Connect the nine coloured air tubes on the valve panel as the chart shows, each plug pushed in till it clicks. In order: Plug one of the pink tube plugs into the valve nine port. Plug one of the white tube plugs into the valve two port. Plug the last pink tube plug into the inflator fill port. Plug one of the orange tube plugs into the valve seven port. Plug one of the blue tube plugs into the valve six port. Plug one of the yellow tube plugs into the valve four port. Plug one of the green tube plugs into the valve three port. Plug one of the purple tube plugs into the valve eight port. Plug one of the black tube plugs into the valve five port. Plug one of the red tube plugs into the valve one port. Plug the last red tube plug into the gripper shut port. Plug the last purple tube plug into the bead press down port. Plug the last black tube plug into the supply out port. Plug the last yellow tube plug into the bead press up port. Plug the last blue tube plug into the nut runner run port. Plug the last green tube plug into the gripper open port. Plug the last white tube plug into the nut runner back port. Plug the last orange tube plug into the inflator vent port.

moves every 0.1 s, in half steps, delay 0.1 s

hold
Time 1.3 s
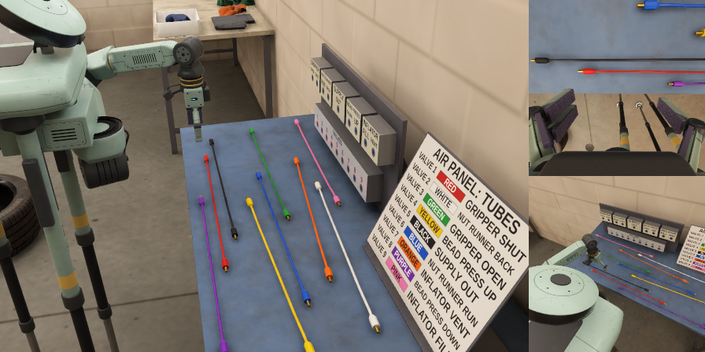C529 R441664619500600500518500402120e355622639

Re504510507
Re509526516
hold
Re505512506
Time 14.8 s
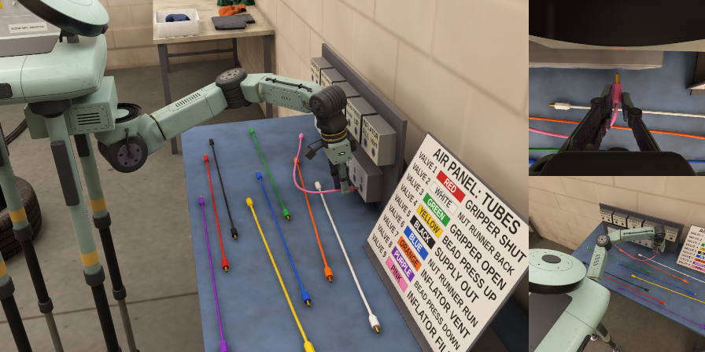C529 R543680561519598504519500402014e471633624

R517500503
R520500503
R524500505
R524500505
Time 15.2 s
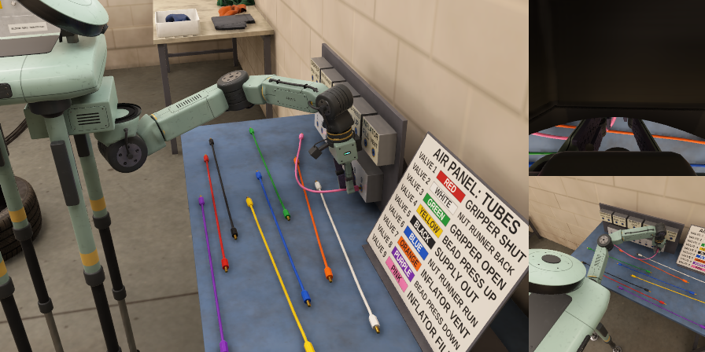C529 R546680561518598504519500402014e472634622

R523500503
R514500503
R506500500
R499500499e496490501
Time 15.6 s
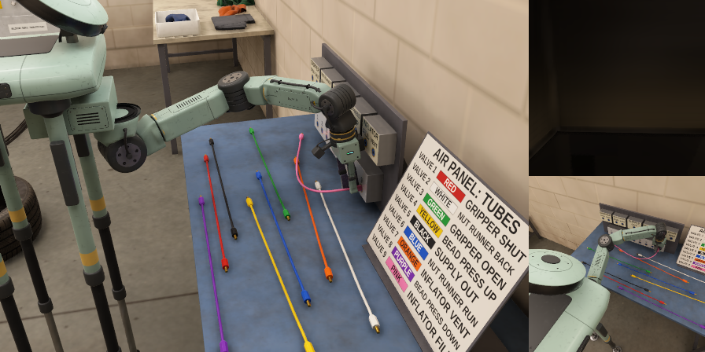C529 R548680562519598504519500402014e473634622

hold
R499500499
hold
hold
hold
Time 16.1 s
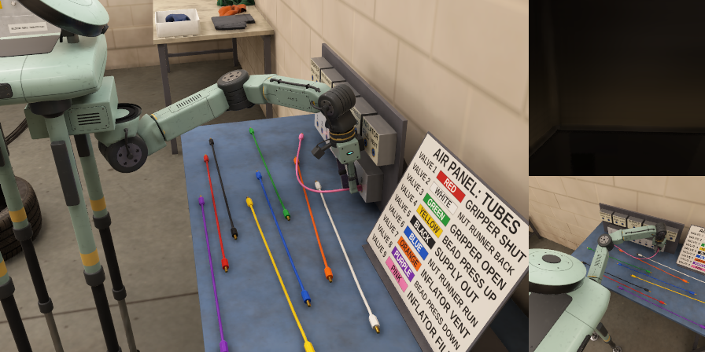C529 R548680562519598504519500402014e472633622

R499500499500500500514
hold
hold
hold
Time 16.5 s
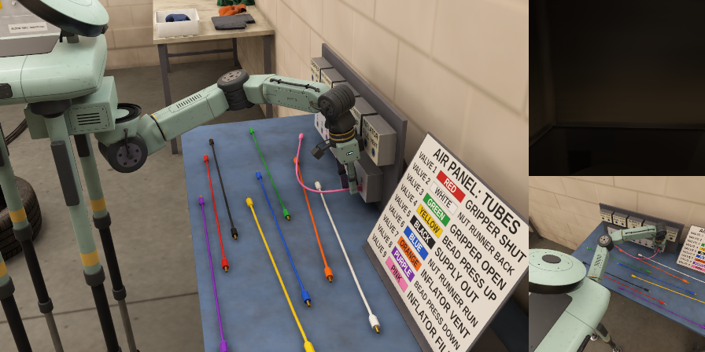C529 R548680561519598504519500402024e472633622

R499496501
R489476502
R477456505
R467448517500496500500
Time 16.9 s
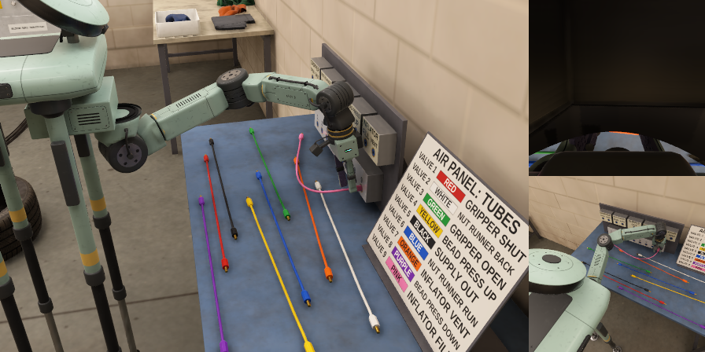C529 R546677562519598504519500402028e472632622

R464450531500488500500
R468466536500468500500e475472523
R476482533500450500500e483472511
R484492529500438500500e489478502
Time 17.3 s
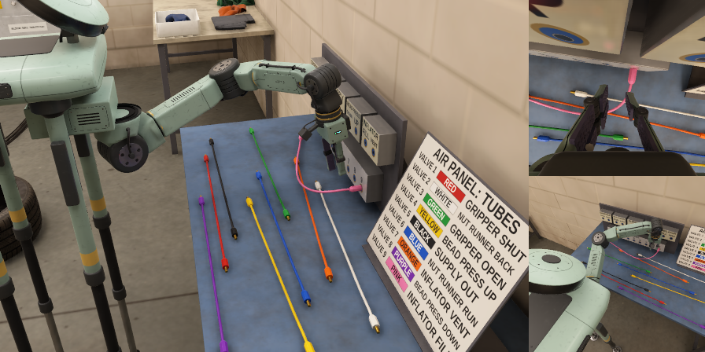C529 R539668568519598507536500407028e467627628

R485494528500432500500e493482498
R484496529500428503500e494484497
R484498529501428501500e494486497
R486500529500430500500e494486497
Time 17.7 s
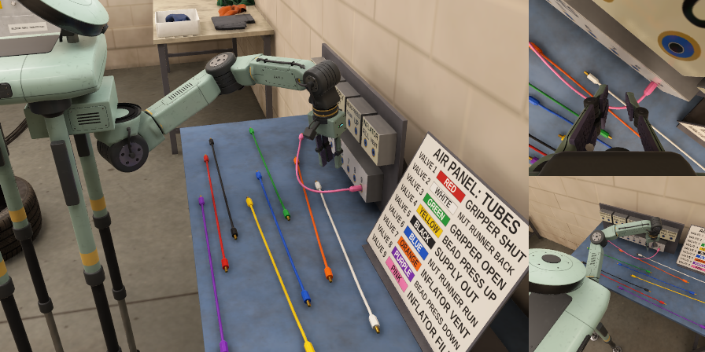C529 R535667574513598515577500436028e465622628

R486502529500428500500e493488498
R485502531500428500500e494490500
R485506528500432500500e494494503
R484512529501442501500e493496510
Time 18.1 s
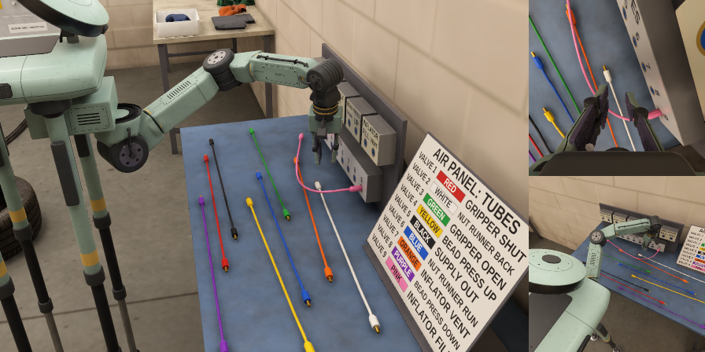C529 R532667580504598520599499484028e463620628

R485518531501456501500
R487530524500478500500
R492538515
R497528508
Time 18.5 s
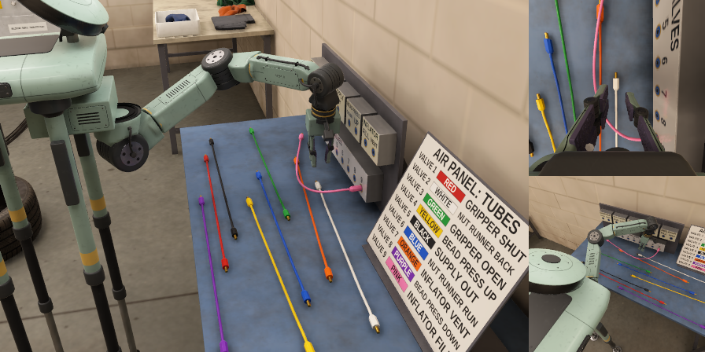C529 R529672586498598520599500511028e462620631

hold
hold
hold
R500530497500498500500
R499558496
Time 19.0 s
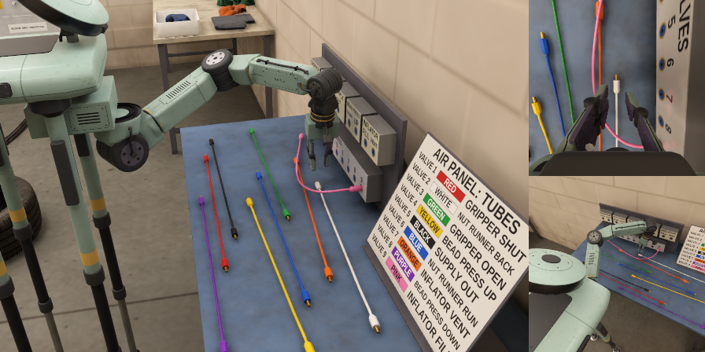C529 R529675587498598520599500510028e461622633

R500572497501498501500e507524504
R501568499
R499548499
R499530499
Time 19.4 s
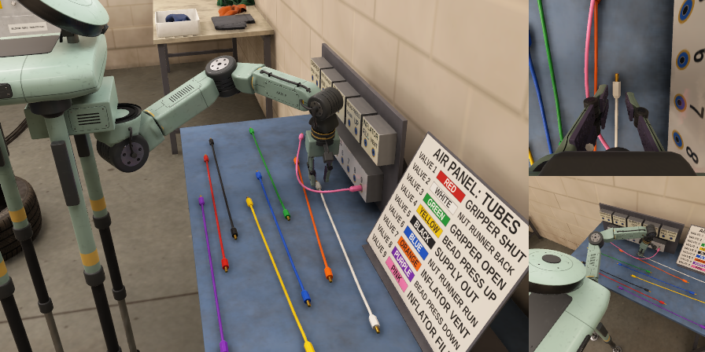C529 R529688586497598521599500512028e463627634

R500516500
R500510500
R500506500
hold
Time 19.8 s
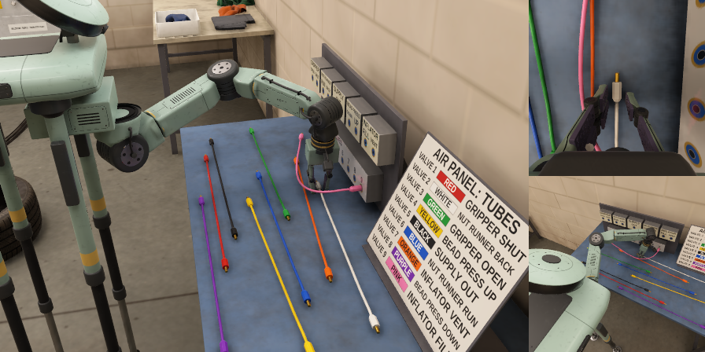C529 R529693586497598521599500512028e464630634

R501502501501500499472
hold
hold
hold
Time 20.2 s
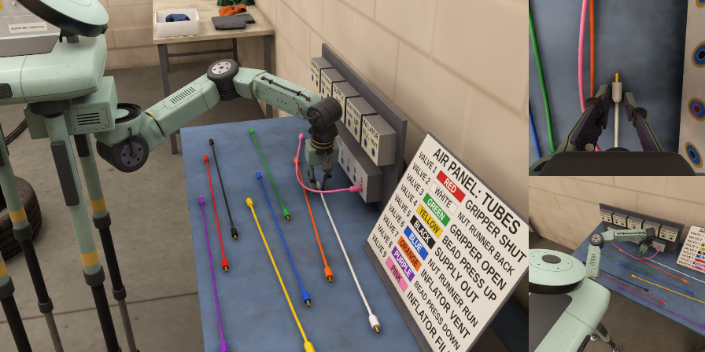C529 R529693586498598521599500512021e464630634

hold
hold
hold
hold
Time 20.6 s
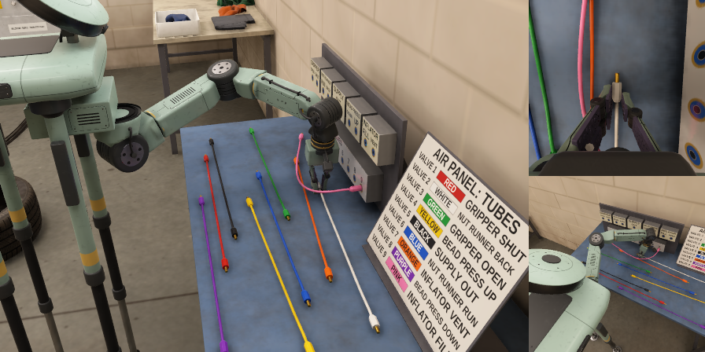C529 R529693586498598521599500512014e464630634

hold
hold
R500476500
R498450504
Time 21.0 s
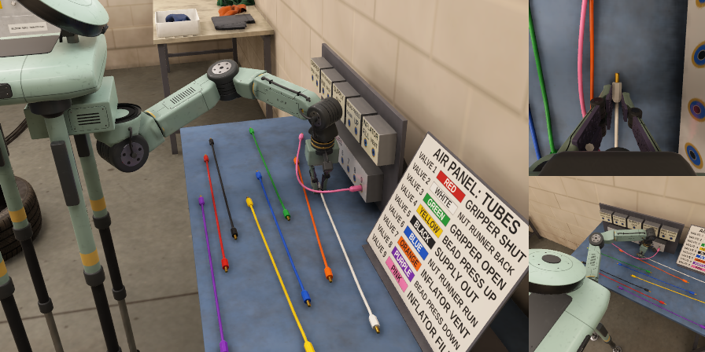C529 R529693586498598521599500512014e464630634

R494424517500506500500e481464504
R491414531499514501500e470458512
R487422548499528501500
R484446562500542500500
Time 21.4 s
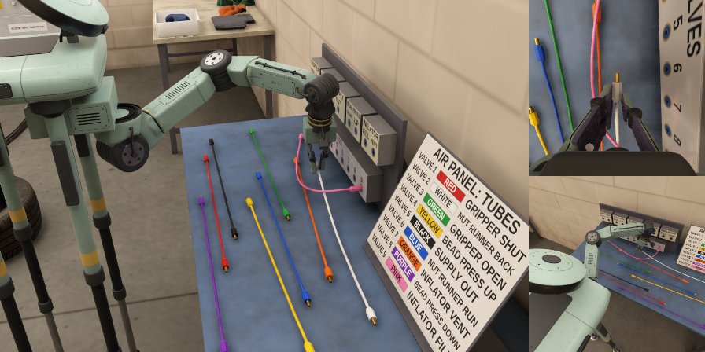C529 R528677591499598521600500504014e460623635

R481466570500552500500
R481480573500556500500e443500556
R481492570501556501500e445508555
R481498570501556501500e446518554
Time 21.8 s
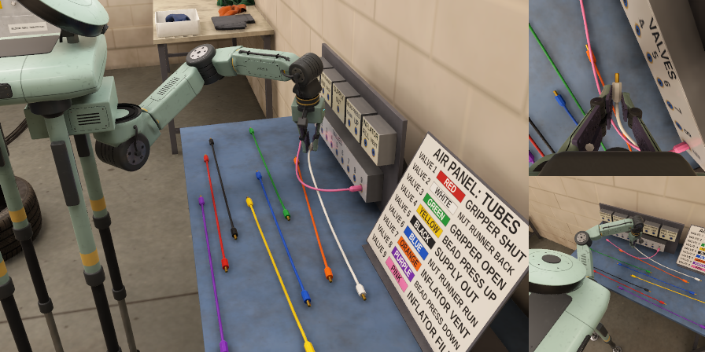C529 R524670606508598519594499466014e448621646

R481500570499556501500e442522552
R480500572499558501500e439522549
R481500573500558500500
R480502572501558501500
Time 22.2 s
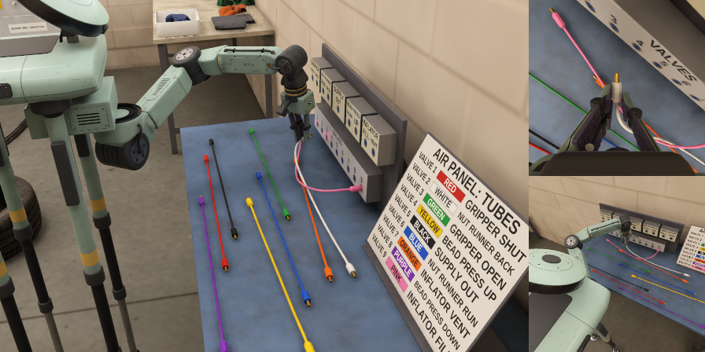C529 R519670621515598514571499429014e436625658

R481502570500556503500
R482504574501556501500e448532532
R488508583500550500500e454532527
R497514588500542500500e465534522
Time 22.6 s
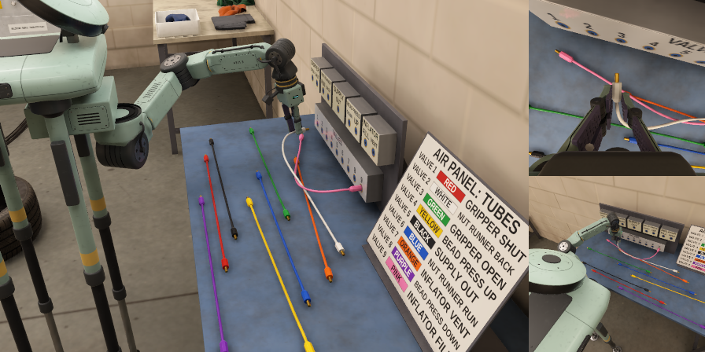C529 R515670637519598507536500407014e424633666

R517530583500528500500e490532512
R538540566501514501500e513526502
R543538539
R538530517
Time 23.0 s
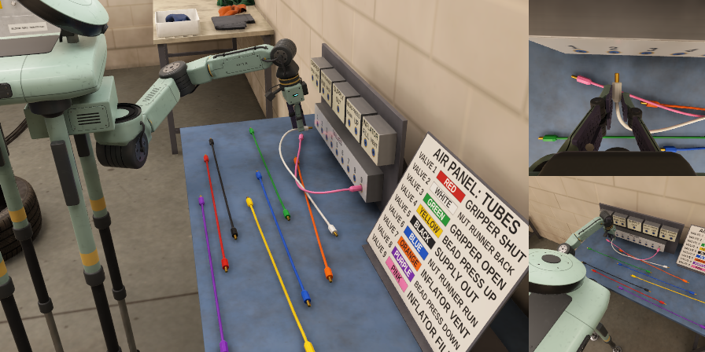C529 R520677654519598503519499402014e422639669

R523516503
R508504500501500499500
R501500499
hold
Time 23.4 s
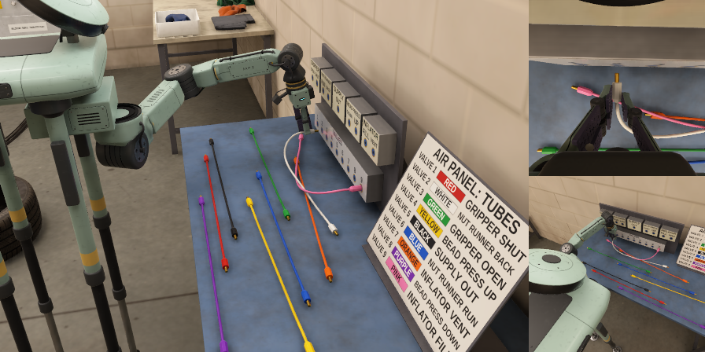C529 R524680655519598504519500402014e426642668

hold
hold
hold
hold
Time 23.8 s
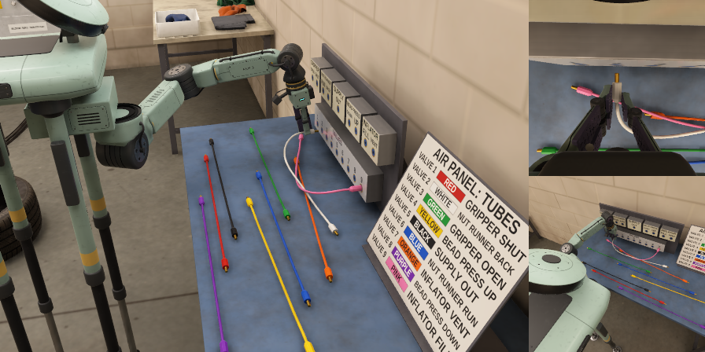C529 R524680655519598504519500402014e426642668

hold
R508500503500502497500
R515500505500504497500
R518500505
R517500503
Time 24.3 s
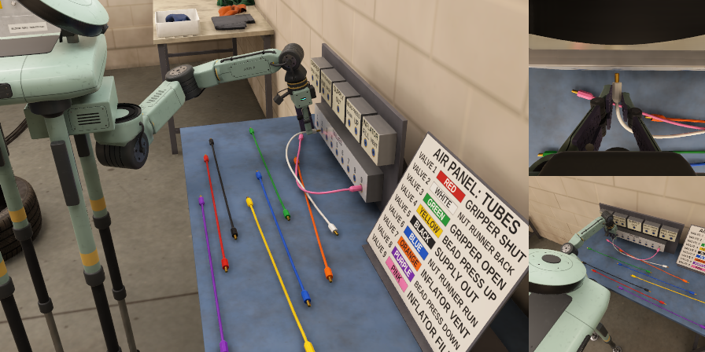C529 R526680655520598503518500402014e427642668

R517500503
R520500503
R524500505
R524500505
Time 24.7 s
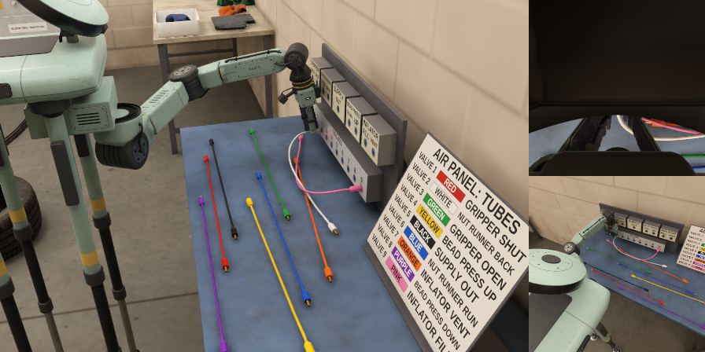C529 R530680656519598503517500402014e430642666

hold
hold
R506500500
R499500499e486494505
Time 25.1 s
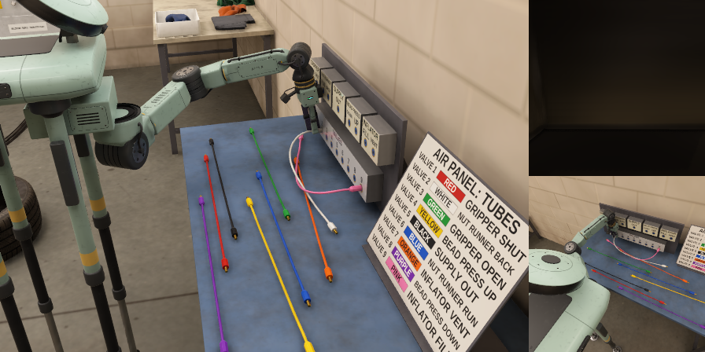C529 R531680656519598503518500402014e433642665

R497500500
hold
hold
hold
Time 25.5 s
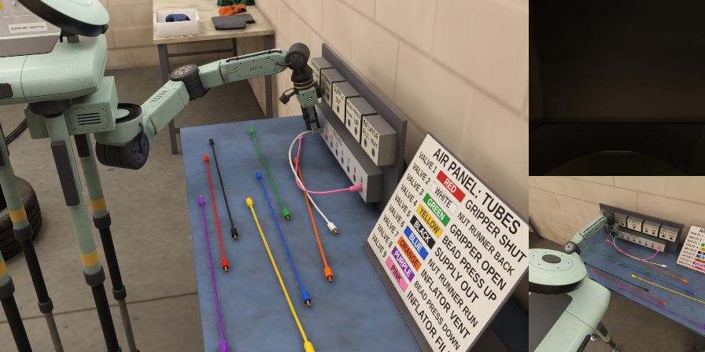C529 R531680656521598504518500402014e431642666

R499500499500500500514
hold
hold
hold
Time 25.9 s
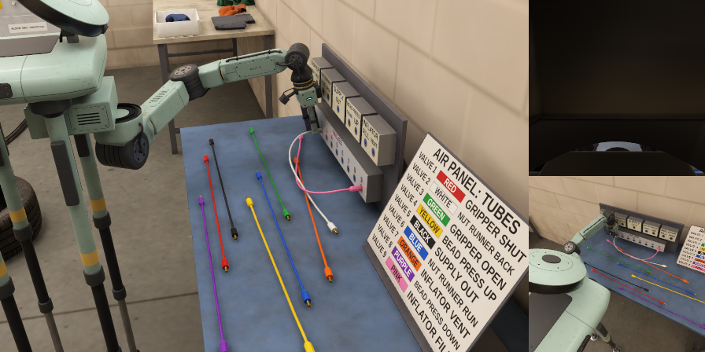C529 R530680656521598504518500402023e431642666

hold
hold
R494488500
R486468500
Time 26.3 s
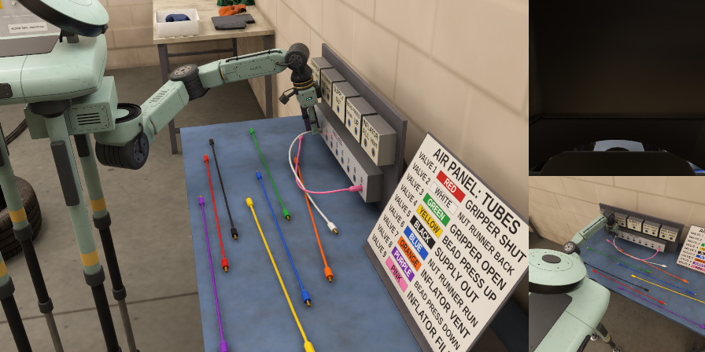C529 R530680656521598504518500402028e431642666

R477452505
R471446516500498500500
R474454522499486501500
R482472519497468503500e492474497
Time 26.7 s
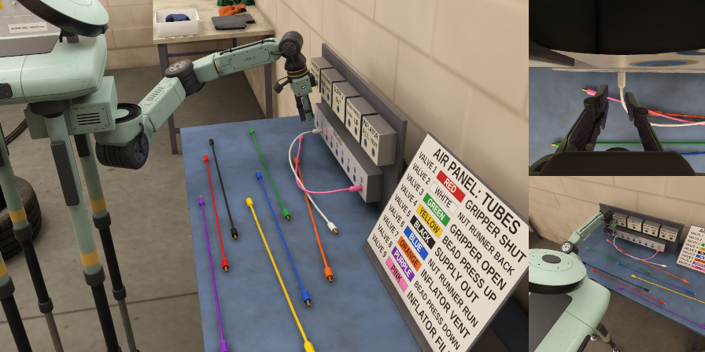C529 R525670658521598504519500402028e427638666

R490488518496452504500e497476494
R491494520496440504500e502482493
R490496518496436504500e504486493
R490498518496434504500e504486493
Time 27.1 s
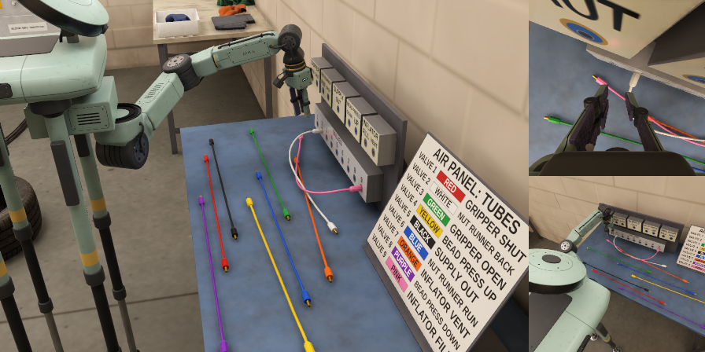C529 R523667662516598508554498416028e426633665

R490500518494430503500e503488494
R491502517494432500500e504492496
R492504518494432500500e503496497
R495506518494436500500e507496496
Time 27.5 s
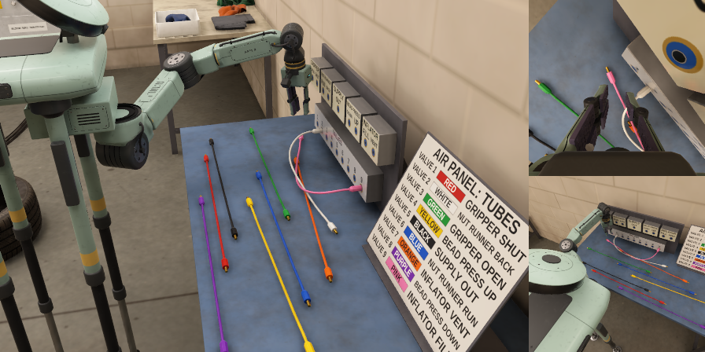C529 R520667666510599510589496454028e427631664

R500510517494444500500e507498496
R501516516497456500500
R502524514497472500500
R502536511499488499500
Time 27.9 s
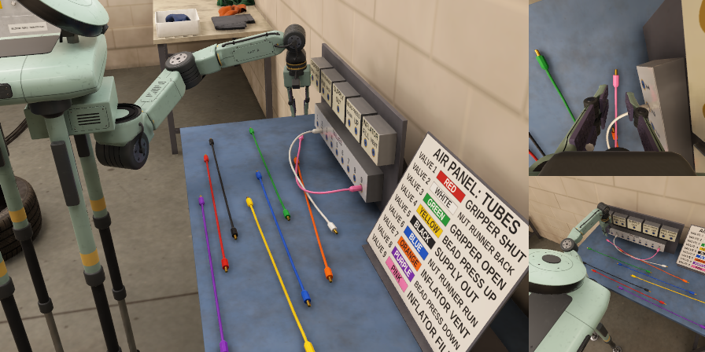C529 R520670670506599510599495491028e429631664

R503532506
R500518503
hold
R500500500
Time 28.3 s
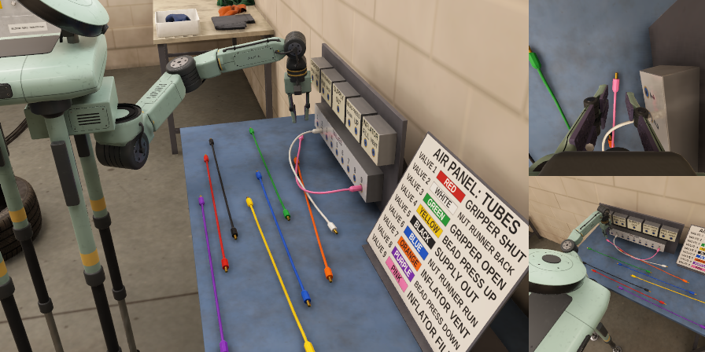C529 R521675671506599510600494493028e428634665

hold
hold
R500528497501504501500
R499558493501508501500e495522510
R502572493500508500500e494530511
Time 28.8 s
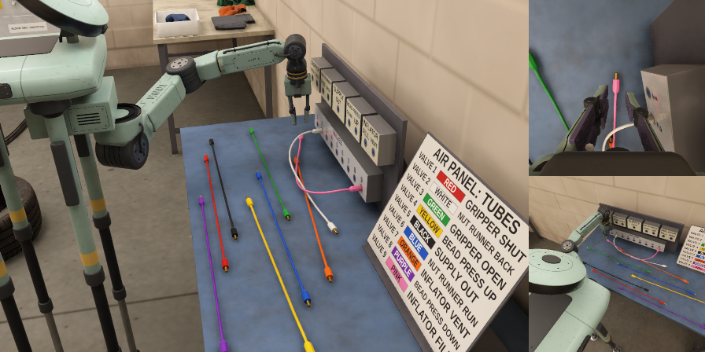C529 R521679671506599510599495491028e428635665

R502566496500506500500e495532510
R500552497e498526507
R501530499
R500518500
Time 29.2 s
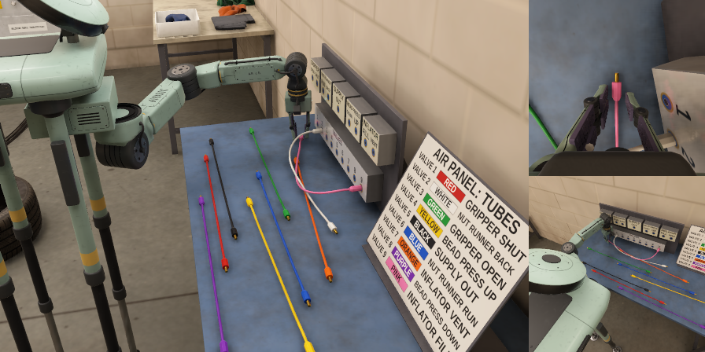C529 R521692670506599510599495487028e427641667

R500510500
hold
R500502500500500500472
hold
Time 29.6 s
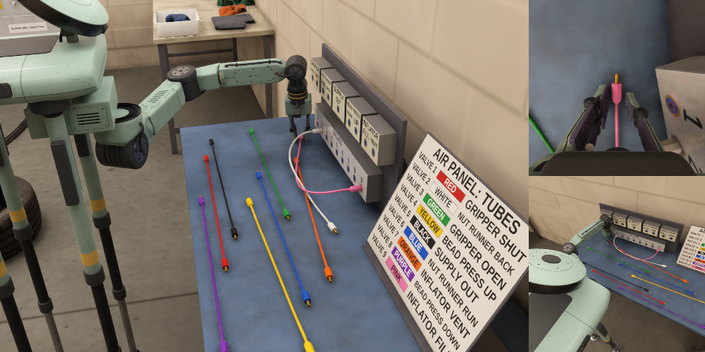C529 R521693670506599510599495487028e427643668

hold
hold
hold
hold
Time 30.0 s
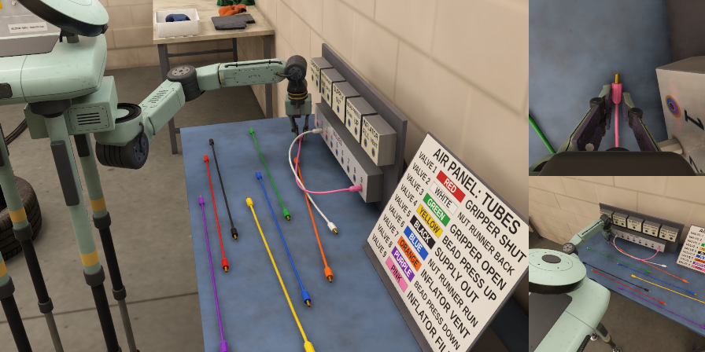C529 R521694670506599510599495487015e427643668

hold
hold
hold
hold
R497476500
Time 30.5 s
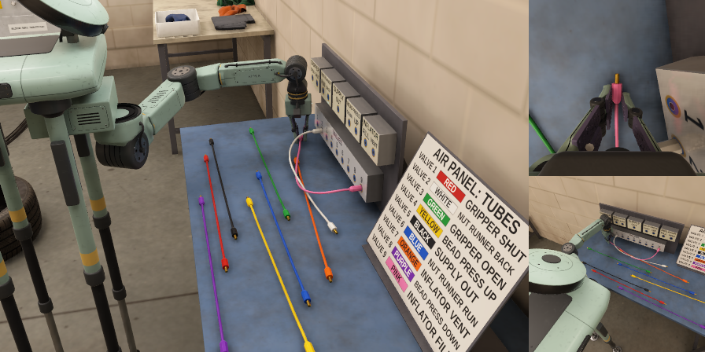C529 R521694670506599510599495487015e427643668

R495448494
R492418483500502500500e499456490
R493404466500506500500e503448486
R500408439499514501500e512452481
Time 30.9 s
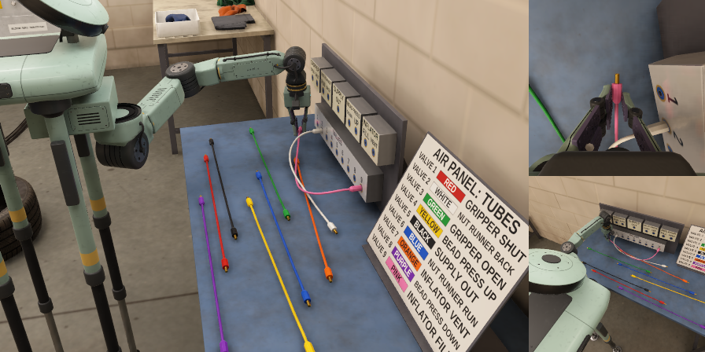C529 R520683668507599510599495487015e427638667

R507420417500522503500e522458477
R511440404500530503500e529468475
R514452396500536503500e532478475
R514466399501538501500e535484476
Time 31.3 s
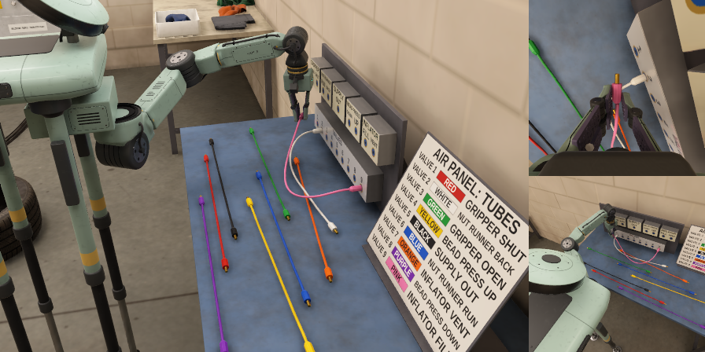C529 R521666651507599509596496471015e431628662

R513468397500542500500e535486476
R510468397499542501500e535484473
R509470398500540503500e536484469
R509470398501540501500e539484466
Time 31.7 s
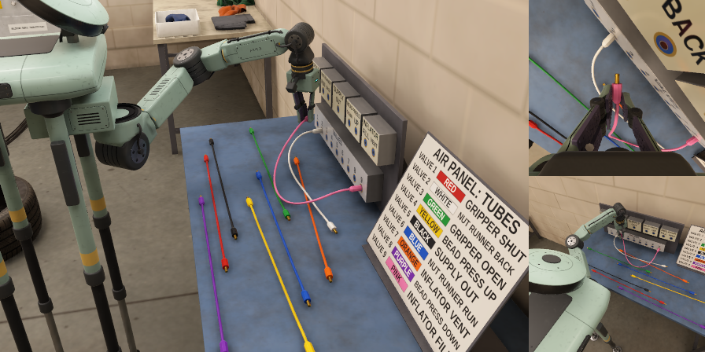C529 R523658629509599507583497444015e438625656

R509468398500540500500e542486463
R509468398499540501500e544486459
R510470400499542501500e544486453
R510468397501542501500e544484448
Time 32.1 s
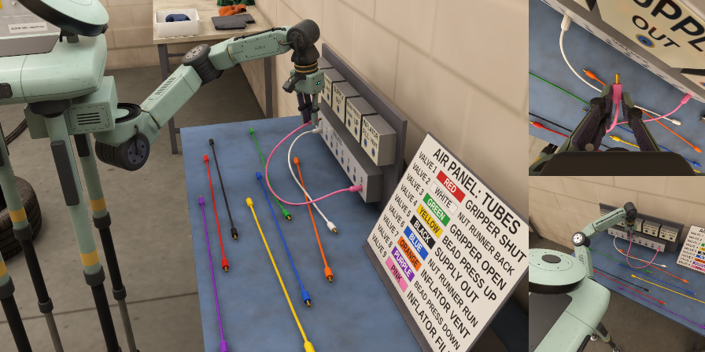C529 R525652607510599505562498422015e447621648

R509468396501540501500e546484443
R510468394500538500500e544484439
R510468391500536500500e543484432
R516470389501528499500e545486422
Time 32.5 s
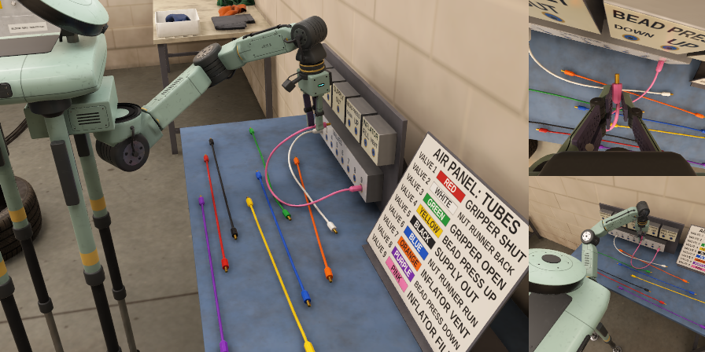C529 R527645584510599503536499407015e457618636

R525476386501522499500e545488411
R541496406499512499500e544498415
R556516434499504499500e538510426
R555528468e528516451
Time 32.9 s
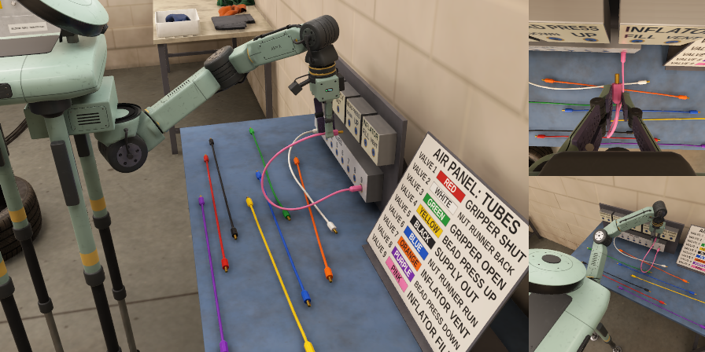C529 R533640561510599502519500402015e467616617

R543530493e516516476
R525518504
hold
R501500501
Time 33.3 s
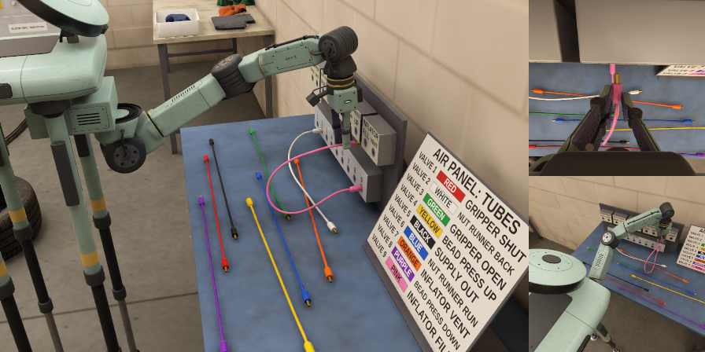C529 R542645557510599502519500402015e471618609

hold
hold
hold
hold
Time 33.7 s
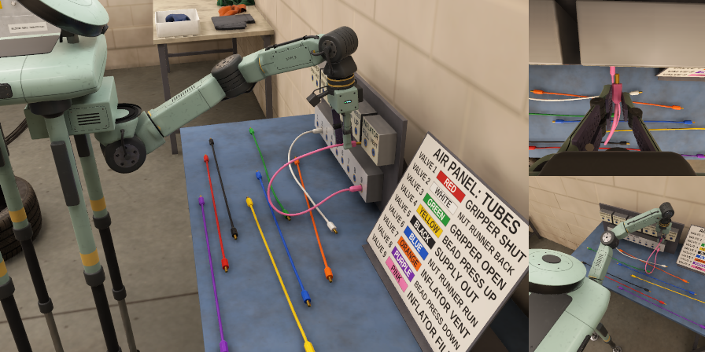C529 R542645557511599502519500402015e471618609

hold
hold
hold
hold
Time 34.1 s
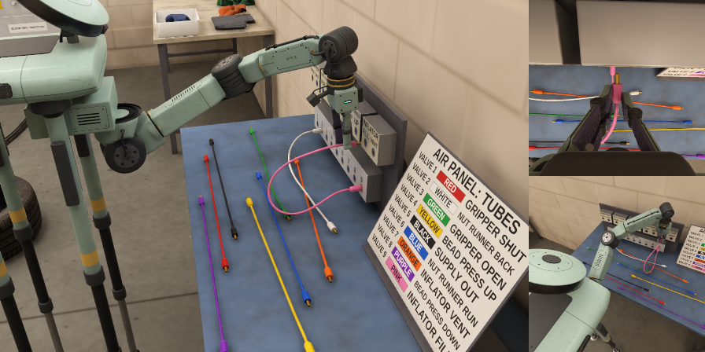C529 R542645557511599502519500402015e471618609

hold
hold
R504502502500502500500
R507502504
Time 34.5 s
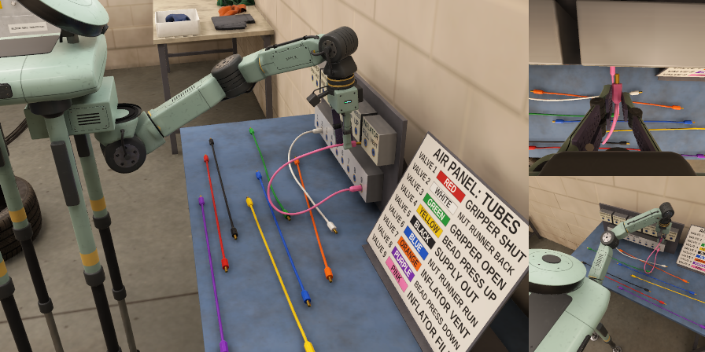C529 R542645557511599502519500402015e471618609

R508502503
R510502502501500499500
R513500502
R517500503
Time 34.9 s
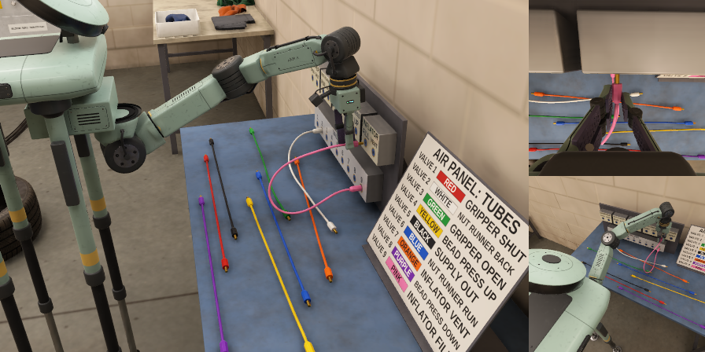C529 R544646558511599502518500402015e472619608

R518500505
R520500503
R524502505
R524502505
